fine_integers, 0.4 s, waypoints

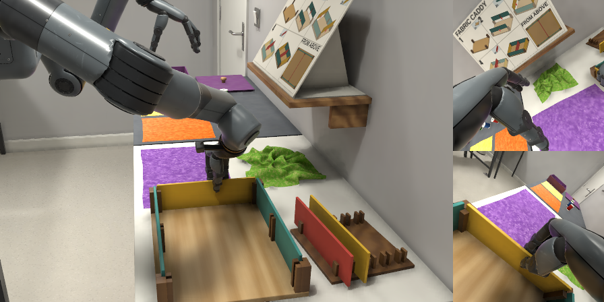R 494 -68 891, -4 5 -100, -3 100 6, 0, tips 16 37 124, 24 54 125, 6 53 124, -13 51 120. L 447 176 1183, 0 0 -100, -100 0 0, 96, tips 17 13 122, 29 -106 123, 6 -107 125, -18 -107 121. Base. Camera 231 -1085 1416, 25 89 -38, 96 -27 0
49380,-6831,89071,447,-31014,-860,0,1644,3678,12358,2406,5371,12526,560,5284,12431,-1290,5055,12018,44711,17617,118291,-22209,22211,-5,9600,1686,1266,12195,2906,-10601,12348,560,-10693,12458,-1799,-10701,12100,0,0,0

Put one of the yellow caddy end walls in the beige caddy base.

49383,-6836,89054,463,-31008,-847,343,1642,3561,12360,2411,5629,12532,560,5513,12445,-1293,5290,12035,44745,17617,118263,-22213,22214,-2,9600,1686,1266,12195,2906,-10601,12348,560,-10693,12458,-1799,-10701,12100,11,-2,4
